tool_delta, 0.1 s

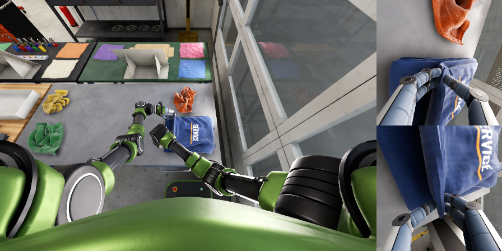R -111 839 289, 44 90 3, 90 -43 -8, 4, tips 0 -11 144, 12 11 147, -12 9 148. L -111 840 516, 63 78 5, 77 -63 10, 2, tips 0 13 143, 12 -4 145, -12 -7 145. Base. Head 0 62. Camera 1728, 0 88 47, 100 0 0

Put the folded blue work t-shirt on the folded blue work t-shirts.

R498478506490498497496t500523488i500480490m500477489 L503477502496498501498t500480490i500517491m500517491 B500500500 E501500
